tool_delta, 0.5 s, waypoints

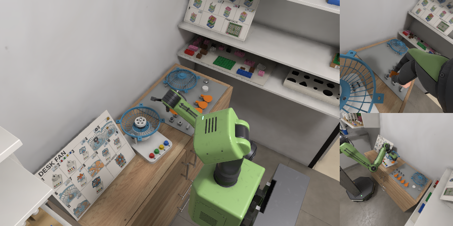R 3 1054 982, -11 99 7, 25 -4 97, 1, tips 15 35 124, 17 58 126, 6 44 65, -10 42 58. Base. Camera 2041, 1 74 67, 100 -1 0

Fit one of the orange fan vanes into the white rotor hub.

R596423469510503446499t502518494i502483494m500501498r500501498 B500500500
